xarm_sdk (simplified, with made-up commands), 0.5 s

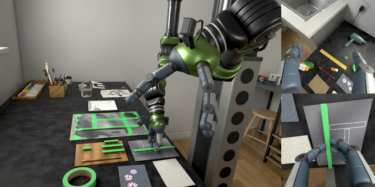R 227 82 30, 0 0 -100, 1 -100 0, 8, tips 0 -13 145, 12 12 147, -12 12 147. L 376 479 367, 58 40 -71, 57 -82 0, 126, tips 0 75 145, 12 -74 147, -12 -74 147. Base. Camera 501 760 486, -26 -92 -29, -96 26 6
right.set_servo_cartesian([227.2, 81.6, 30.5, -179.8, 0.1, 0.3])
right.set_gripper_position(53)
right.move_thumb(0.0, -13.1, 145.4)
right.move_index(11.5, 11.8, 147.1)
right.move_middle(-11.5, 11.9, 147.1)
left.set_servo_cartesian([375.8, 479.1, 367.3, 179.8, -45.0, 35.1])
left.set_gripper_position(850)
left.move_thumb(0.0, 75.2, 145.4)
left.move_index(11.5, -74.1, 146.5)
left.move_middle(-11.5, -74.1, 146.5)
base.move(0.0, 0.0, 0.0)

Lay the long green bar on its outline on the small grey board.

right.set_servo_cartesian([226.7, 80.9, 22.6, -179.8, 0.0, 0.4])
right.set_gripper_position(0)
right.move_thumb(0.0, -8.4, 143.7)
right.move_index(11.5, 6.8, 145.1)
right.move_middle(-11.5, 6.8, 145.1)
left.set_servo_cartesian([375.8, 479.2, 367.3, 179.8, -45.0, 35.0])
